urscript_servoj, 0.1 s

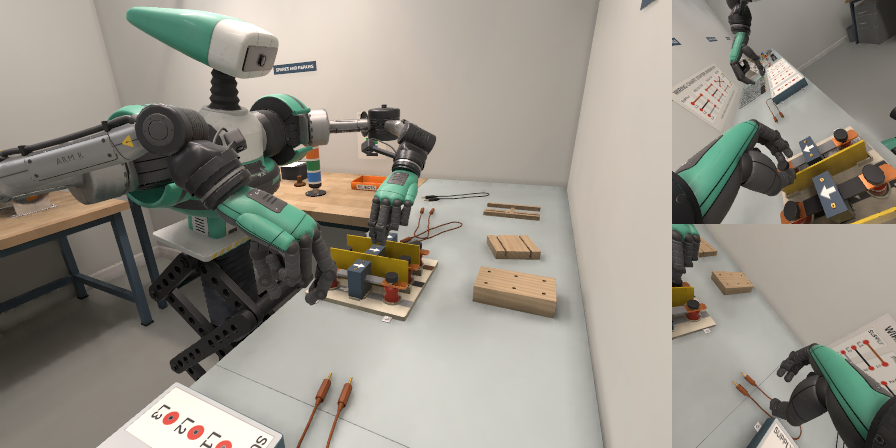R joints 106 93 -82 122 90 -65 11, 460 -329 989, -1 -1 -100, 94 34 -1, 32, tips 15 23 124, 24 70 125, 6 70 125, -10 40 66, -22 39 60. L joints 98 44 -89 105 118 -52 -35, 446 -6 928, -10 -15 -98, -4 99 -15, 14, tips 15 -32 125, 23 -62 125, 6 -61 125, -10 -41 65, -21 -39 59. Torso joints 200. Base. Camera 701 -630 1216, -47 81 -36, 88 48 -6
servoj([1.8451, 1.6150, -1.4394, 2.1342, 1.5687, -1.1413, 0.1993]) # right
rq_move(169) # right
set_thumb([0.015, 0.023, 0.124]) # right
set_index([0.024, 0.070, 0.125]) # right
set_middle([0.006, 0.070, 0.125]) # right
set_ring([-0.010, 0.040, 0.066]) # right
set_little([-0.022, 0.039, 0.060]) # right
servoj([1.7148, 0.7645, -1.5608, 1.8389, 2.0524, -0.9123, -0.6065]) # left
rq_move(217) # left
set_thumb([0.015, -0.032, 0.125]) # left
set_index([0.023, -0.062, 0.125]) # left
set_middle([0.006, -0.061, 0.125]) # left
set_ring([-0.010, -0.041, 0.065]) # left
set_little([-0.021, -0.039, 0.059]) # left
set_torso([0.200])
set_base([0.000, 0.000, 0.0000])

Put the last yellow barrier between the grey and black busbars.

set_thumb([0.015, 0.023, 0.125]) # right
set_index([0.024, 0.070, 0.126]) # right
set_middle([0.006, 0.071, 0.125]) # right
set_ring([-0.010, 0.040, 0.065]) # right
set_little([-0.021, 0.039, 0.060]) # right
servoj([1.7362, 0.7668, -1.5672, 1.8419, 2.0688, -0.9155, -0.6025]) # left
set_index([0.023, -0.061, 0.125]) # left
set_ring([-0.010, -0.040, 0.066]) # left
set_little([-0.021, -0.039, 0.060]) # left
set_base([0.000, 0.000, 0.0003])
